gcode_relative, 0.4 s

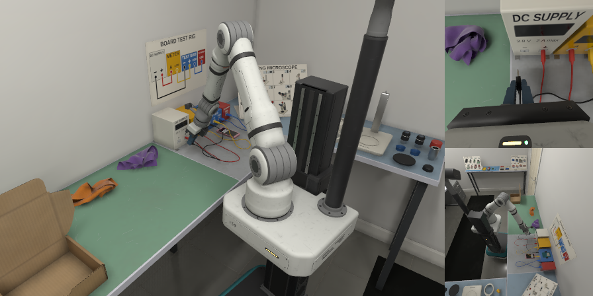R -65 -546 73, 11 -42 -90, -97 -25 -1, 10. Base. Camera 715 462 800, -60 -62 -51, -72 69 2

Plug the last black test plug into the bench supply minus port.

G91 G1 X-5.4 Y-25.3 Z-18.7 A0.0 B0.5 C-3.2 S0.3
